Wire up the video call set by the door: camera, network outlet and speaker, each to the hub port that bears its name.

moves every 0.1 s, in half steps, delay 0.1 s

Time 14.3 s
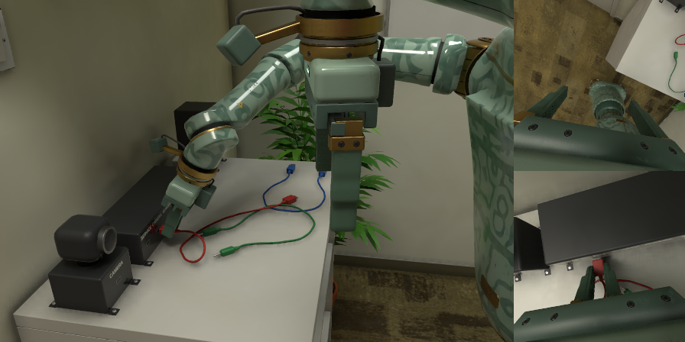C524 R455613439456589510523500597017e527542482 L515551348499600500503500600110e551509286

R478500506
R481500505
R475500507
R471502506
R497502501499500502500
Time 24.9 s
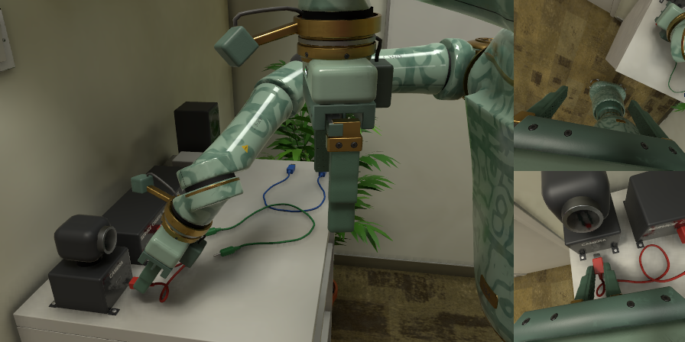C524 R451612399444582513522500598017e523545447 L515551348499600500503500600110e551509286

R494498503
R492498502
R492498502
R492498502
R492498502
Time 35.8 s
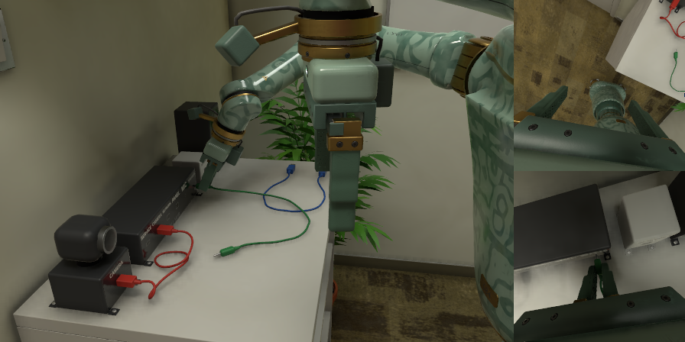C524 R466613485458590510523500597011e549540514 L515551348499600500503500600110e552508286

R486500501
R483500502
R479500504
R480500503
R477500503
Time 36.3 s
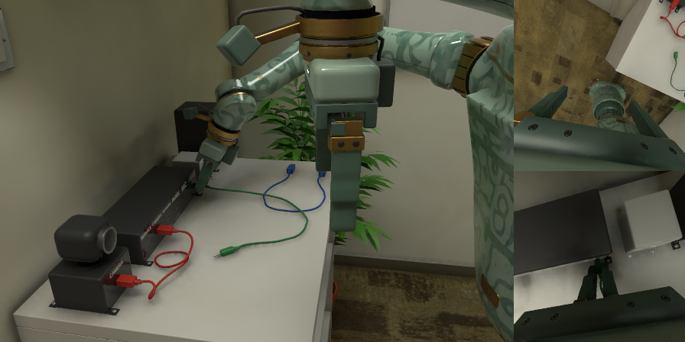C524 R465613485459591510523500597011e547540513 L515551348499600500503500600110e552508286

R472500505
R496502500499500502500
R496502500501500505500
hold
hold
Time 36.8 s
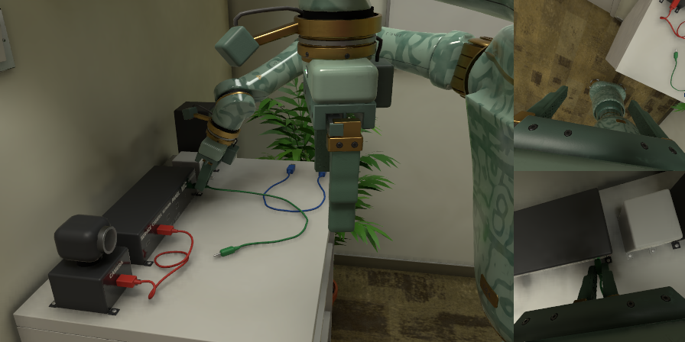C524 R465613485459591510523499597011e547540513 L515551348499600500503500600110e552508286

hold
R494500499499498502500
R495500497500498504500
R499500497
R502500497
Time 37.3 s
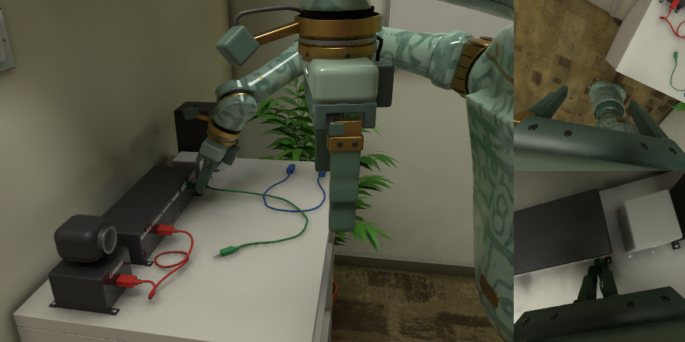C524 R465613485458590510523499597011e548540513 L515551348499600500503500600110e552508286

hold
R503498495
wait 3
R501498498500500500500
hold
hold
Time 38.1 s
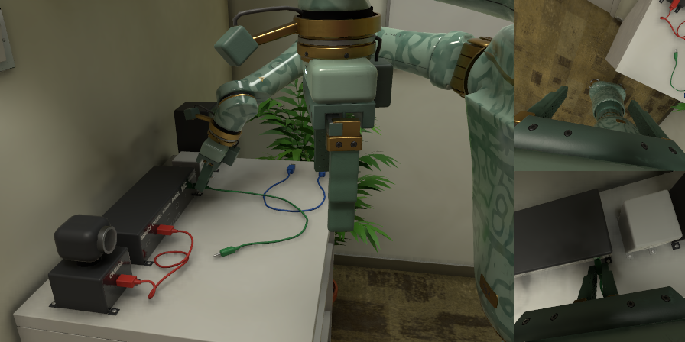C524 R465613485457590511523499597011e548540513 L515551348499600500503500600110e552508286

hold
R500498500500500500500
hold
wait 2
R500498500500500500515
hold
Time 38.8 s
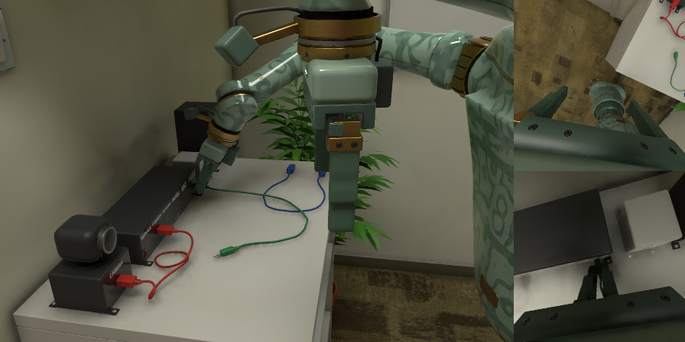C524 R465613485458590511523499597013e548540513 L515551348499600500503500600110e552508286

R503498499
R509480492499498502500
R517452482
R526440455501488503500
R536446421500474504503
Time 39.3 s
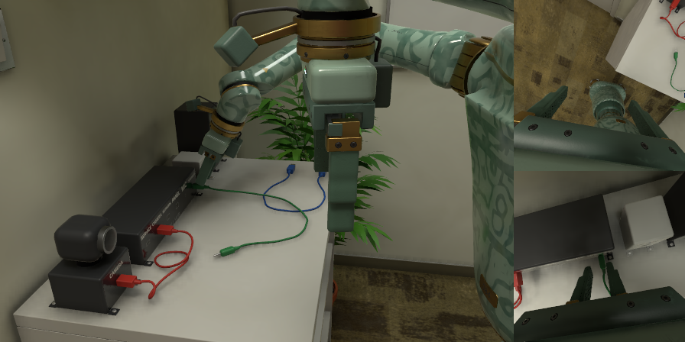C524 R467606482457590510521500598026e549538514 L515551348499600500503500600110e552508286

R539464403501462507500
R536480396500456509505
R534490393497452510500
R533500390497450510504
R533508390497450510500
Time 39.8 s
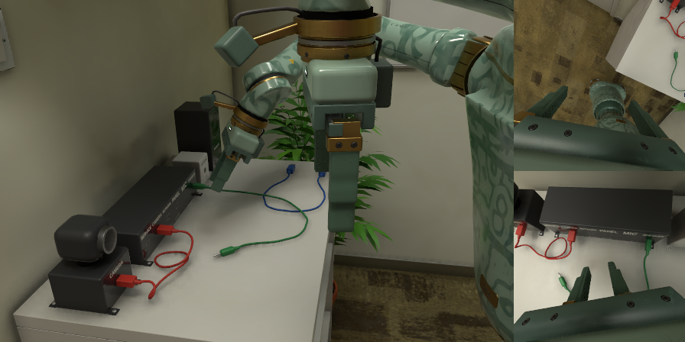C524 R477599454449586491482500598036e550534514 L515551348499600500503500600110e552508286

R533518390495454509503
R527530405496464507500
R521540431498476503500
R513532461497488501500
R505512487497496501500
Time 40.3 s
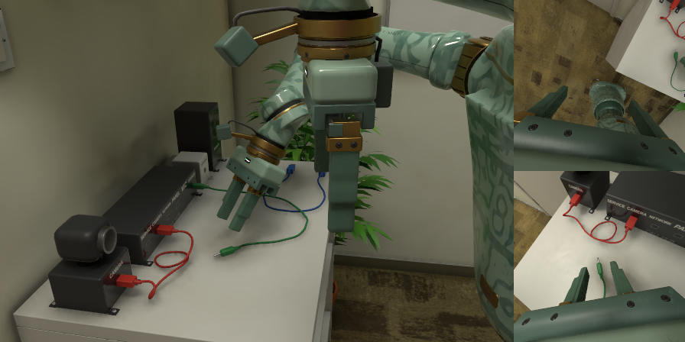C524 R483607430451583473451500587039e542539507 L515551348499600500503500600110e552508286

R501500498
hold
hold
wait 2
R499520502500502500488
R498540503
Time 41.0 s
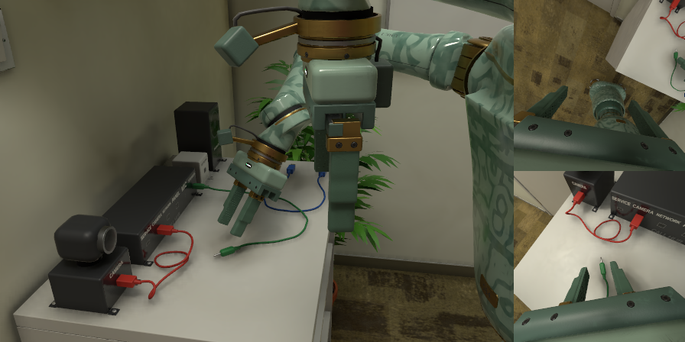C524 R483607429450582471450500587039e541540506 L515551348499600500503500600110e552508286

R500544504500502500500
R501540503
R502530501e496512495
R501518498
R501508498
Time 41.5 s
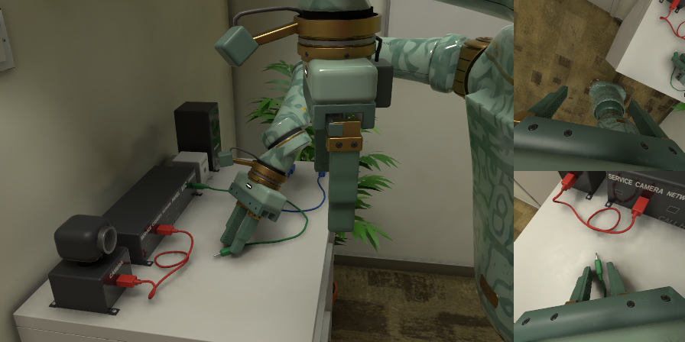C524 R483618430450582472452500588027e540546505 L515551348499600500503500600110e552508286

hold
hold
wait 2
R503500502500500500473
R503498502
R503498502
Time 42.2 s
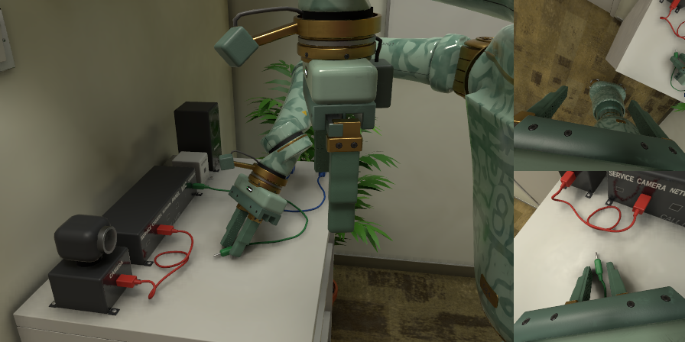C524 R483619430450582472452500588014e540546505 L515551348499600500503500600110e552508286

hold
hold
R501494503
R502468508500502500500
R503438520500504500500
R505430551500510500500
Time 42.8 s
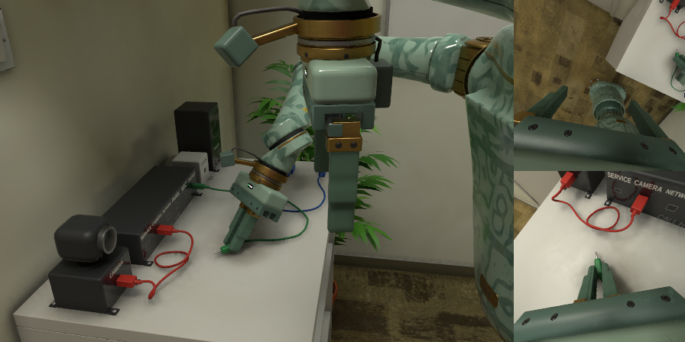C524 R484616431450582473452500588011e541544506 L515551348499600500503500600110e552508286

R510438584500518500500
R511454605500524500500
R513468615500526500500
R511480619503528499500
R510488621503530499500
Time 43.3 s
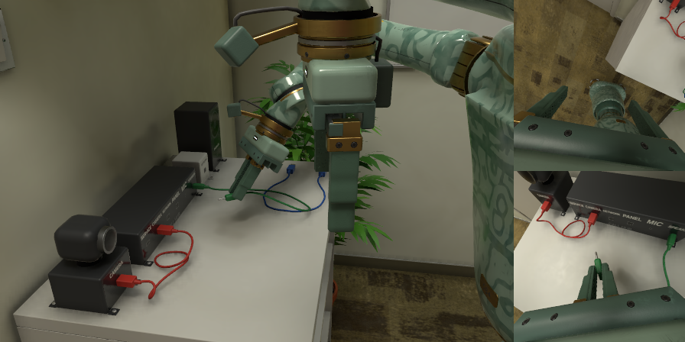C524 R486601454445582481468501595011e558538520 L515551348499600500503500600110e552508286

R509496622500532500500
R508500624500534500500
R506504623503532499500
R504508622503530499500
R502514621502530501500
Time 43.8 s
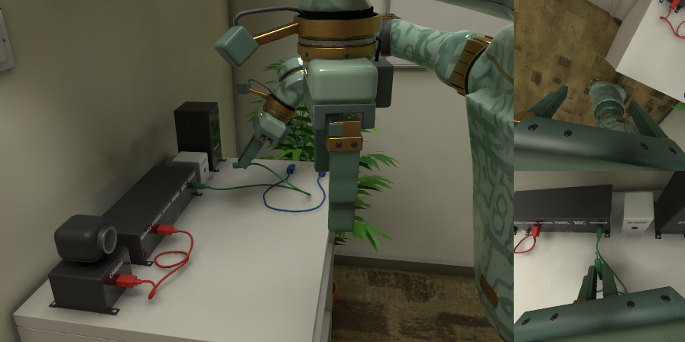C524 R489600487443582498497501600011e577542531 L515551348499600500503500600110e552508286

R499520619502528501500
R492528615500522500500
R483536607500518500500
R476544583502512501500e483498497
R472544553
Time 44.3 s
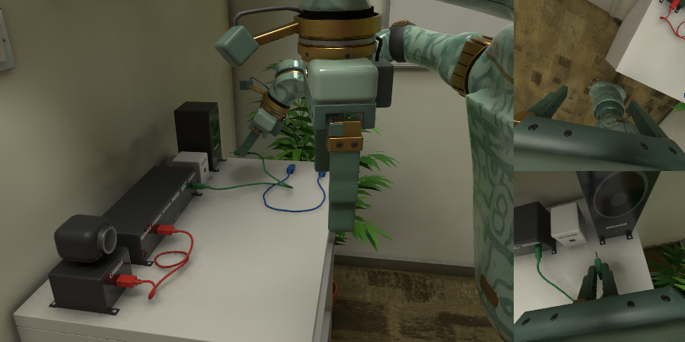C524 R487607519444582511520501598011e586547533 L515551348499600500503500600110e552508286

R480524523
R494508506
hold
hold
hold
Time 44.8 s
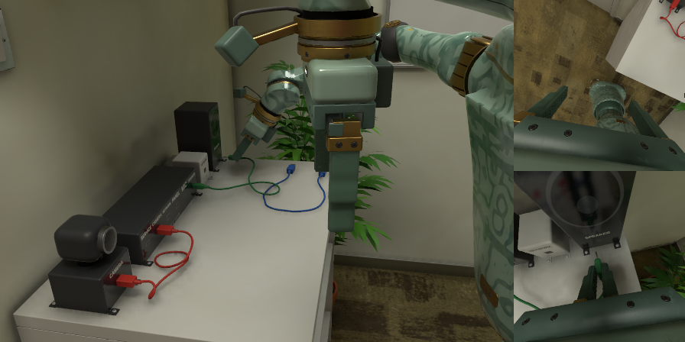C524 R483613527444582513522500598011e582546532 L515551348499600500503500600110e552508286

hold
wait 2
R499498502
R500496504500502500500
R499494506
R498494508
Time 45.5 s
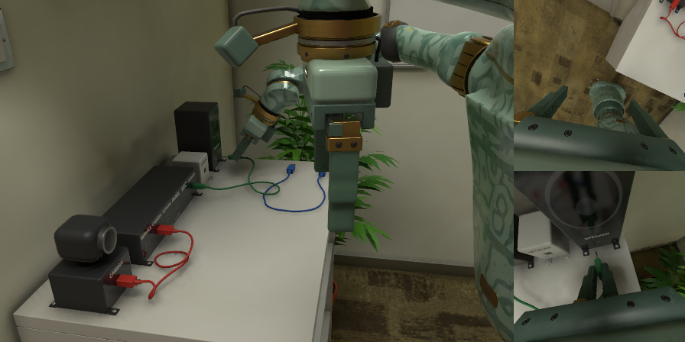C524 R483613527444582513523500597011e582546532 L515551348499600500503500600110e552508286

R498496508498500499500
R496496507
R494496506
R494498503
R495500501
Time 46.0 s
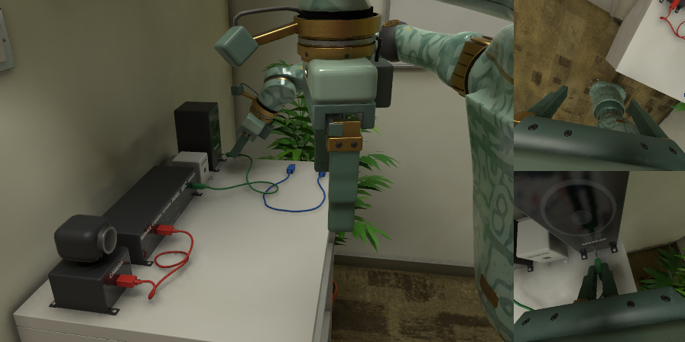C524 R481612529444582512523501597011e581546532 L515551348499600500503500600110e552508286

R495500501
R492498502
R490498501
R490498501
R491498504
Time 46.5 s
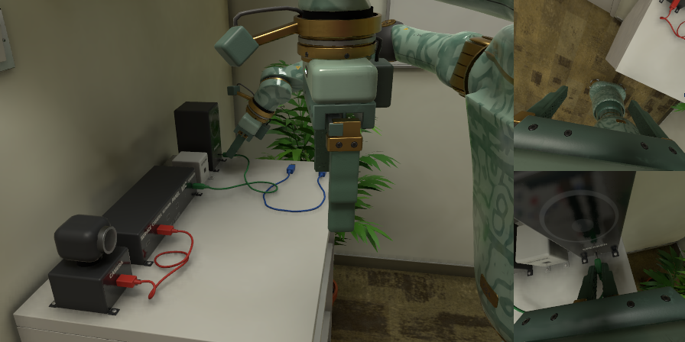C524 R479612530444582512523501597011e578545531 L515551348499600500503500600110e552508286

R489498503
R486498501
R488498500
R488498500
R486498501
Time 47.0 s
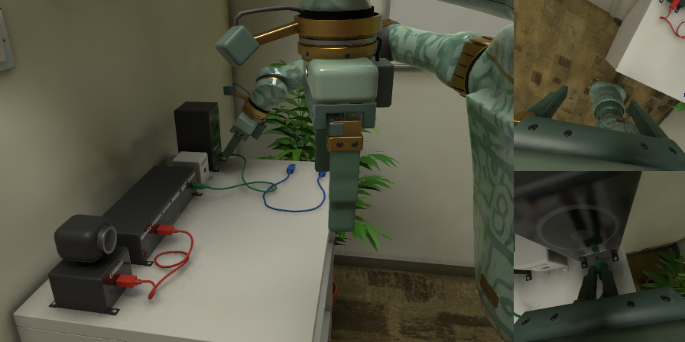C524 R477612531445583513523500597011e576545530 L515551348499600500503500600110e552508286

R483498502
R480498503
R480498503
R477498503
R475498504
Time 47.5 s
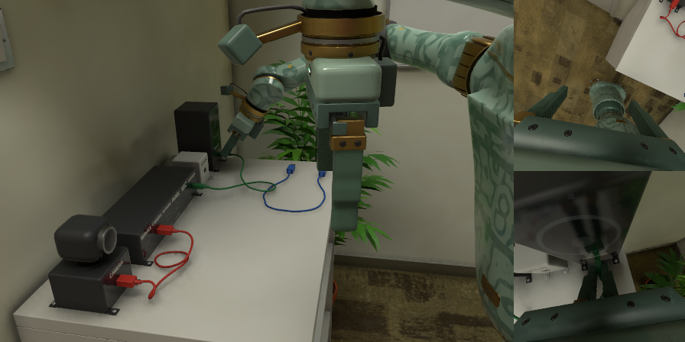C524 R476612531446583512523501597011e574545529 L516551348499600500503500600110e552508286

R497502501500500500500
R496500500501500503500
hold
hold
hold
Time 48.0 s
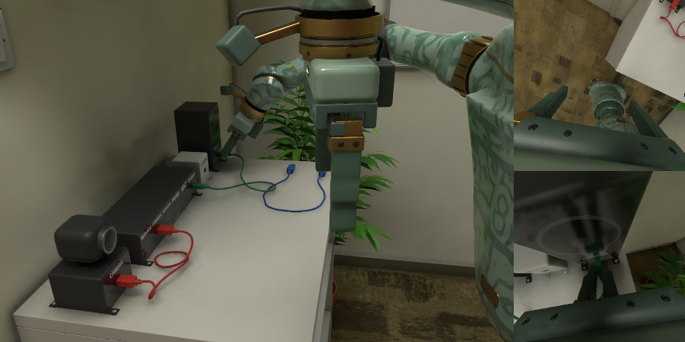C524 R476612531446583513523500597011e574545530 L515551348499600500503500600110e552508286

hold
R498498496501500505500
R501498494
R503498495
hold
hold
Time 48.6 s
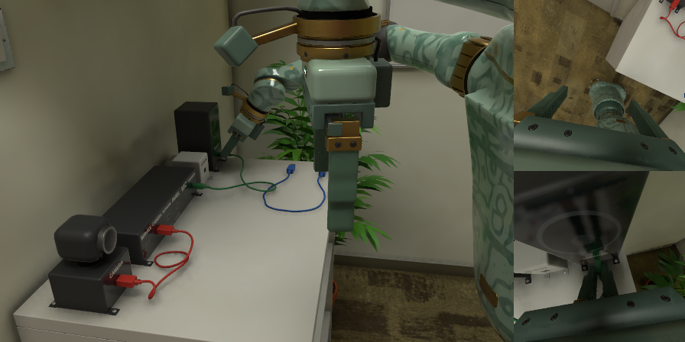C524 R476613531444582514524500597011e575545530 L515551348499600500503500600110e552508286

hold
hold
R501498498500500500500
hold
hold
R503498499
R500498500
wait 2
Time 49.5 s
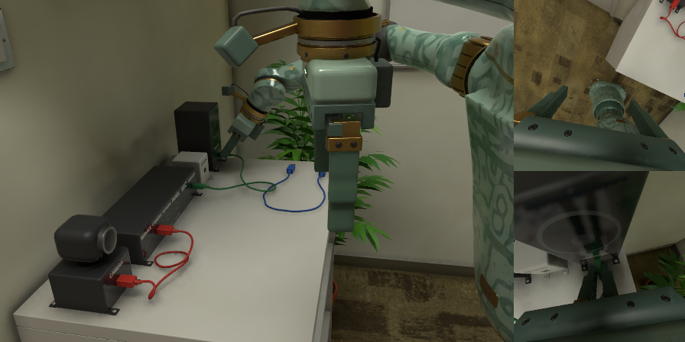C524 R476613531444582514524500597011e575545530 L515551348499600500503500600110e552508286

hold
R502498501500500500515
hold
hold
R501500498
R504494498
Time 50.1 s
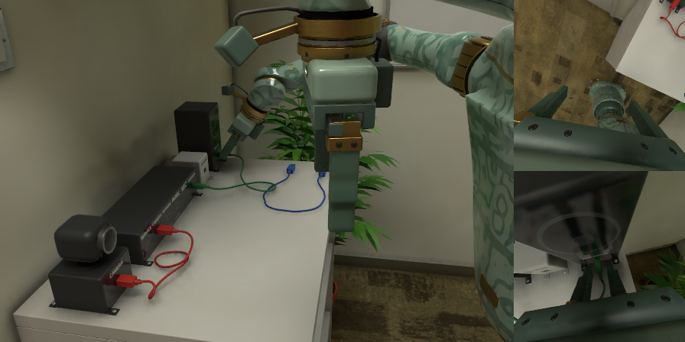C524 R476612531445582514524500597026e575545530 L515551348499600500503500600110e552508286

R513466494500498500500
R527442490498506499500
R545444486498530496500
R554458487499552495503
R554472487499564493500
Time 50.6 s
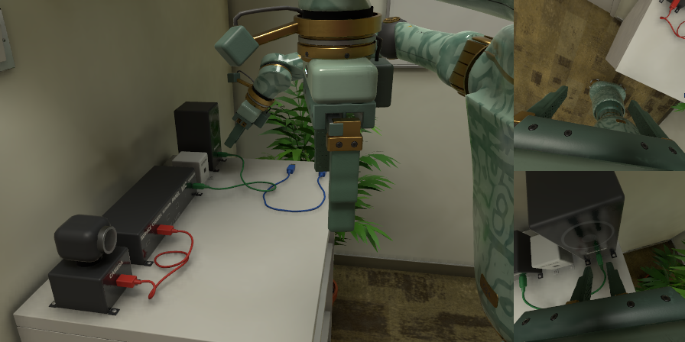C524 R482603529447583518533501594026e581544532 L515551348499600500503500600110e552508286

R554484487497568494500
R552492486496568495500
R552496486497568494505
R551498483494568494500e466478487
R549502482494568494503
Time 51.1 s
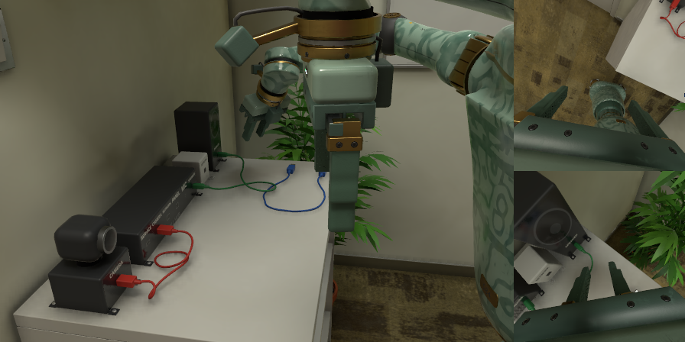C524 R496599525470586541582500558034e578541531 L515551348499600500503500600110e552508286

R552504481493568496500
R553510480493568496503
R555516476494568499500
R553522475494564499500
R544532479496550500500
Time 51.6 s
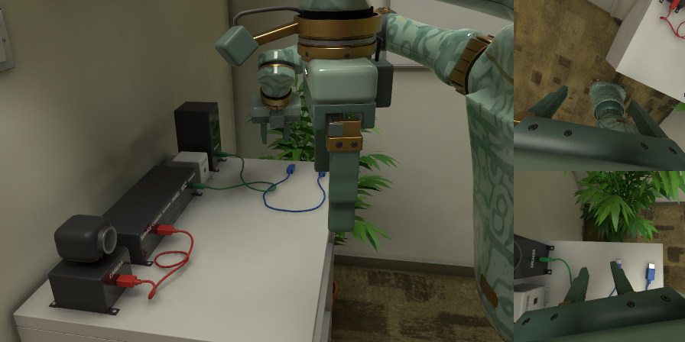C524 R510601519501590545600500497040e572539528 L515551348499600500503500600110e552508286

R531536486497534501500
R517524494498518499500
R505506499
hold
hold
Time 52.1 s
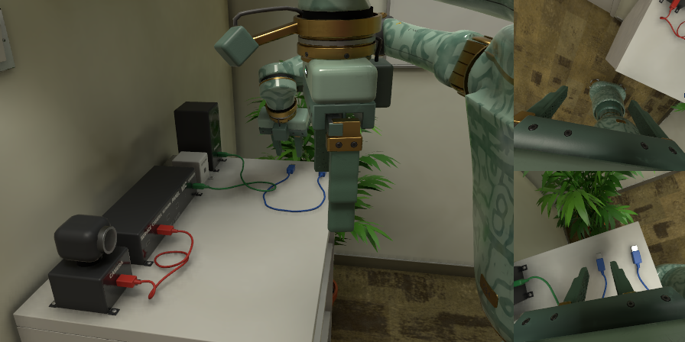C524 R517608516514591540595499469040e571541528 L515551348499600500503500600110e552508286

hold
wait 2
R502520501499500502491
R504540505
R504546505
R502542501
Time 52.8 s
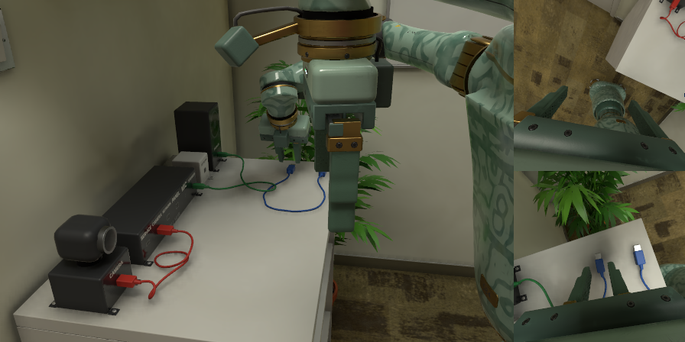C524 R517613517513591540595500469031e571543528 L515551348499600500503500600110e552508286

R501530498
R501518498
R502508501
hold
hold
hold
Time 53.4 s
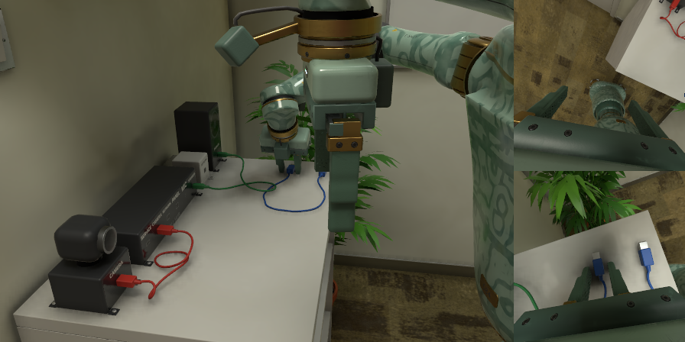C524 R517620516513591540595500469031e570545528 L515551348499600500503500600110e552508286

hold
R500500500500500500469
R501498498
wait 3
R500494500
R500468500
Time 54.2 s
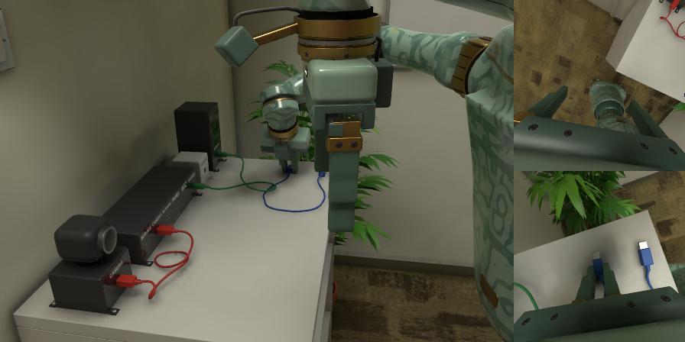C524 R517619516513591540595500469015e570545528 L515551348499600500503500600110e552508286

R500440500500498500500
R495418497500484500500
R485410494502468501500
R474422490503454499500
R463440484503444499500
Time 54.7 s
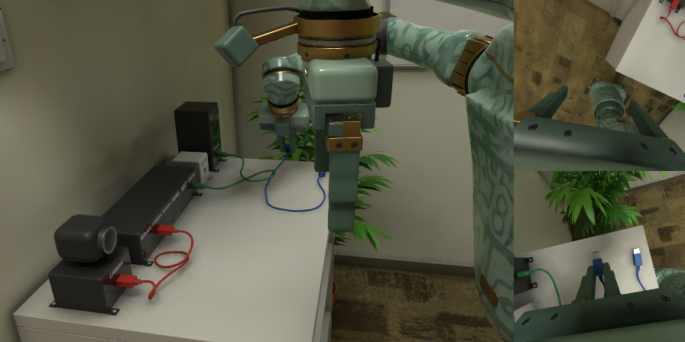C524 R516603516507591541598501481015e573540529 L515551348499600500503500600110e552508286

R453460478500438500500
R448478475500436500500
R445496476502436501500
R443506475501436503500
R446516474499436502500
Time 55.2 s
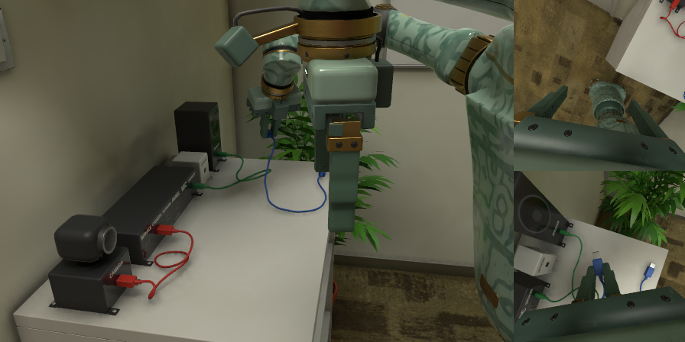C524 R503593510483590540592500539015e572536528 L515551348499600500503500600110e552508286

R448522475499436502500e497508501
R450530478499436502500e497510501
R450536478501436503500e496514500
R448546482501436503500e492516498
R451554486498442503500
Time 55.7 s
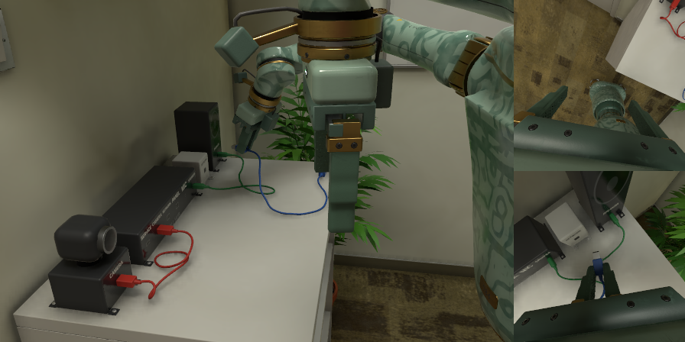C524 R488600504463590523553500585015e569539527 L515551348499600500503500600110e552508286

R459558491498460503500
R467556497499478502500
R479534500
hold
R503500499500500500500
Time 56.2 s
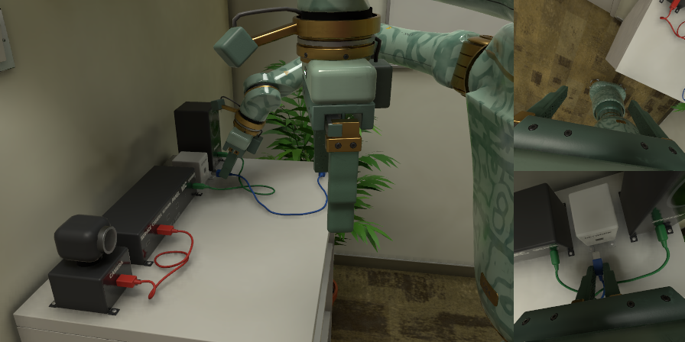C524 R477614502456589510522500597015e564544525 L515551348499600500503500600110e552508286

hold
hold
R502500501
hold
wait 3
R500498504
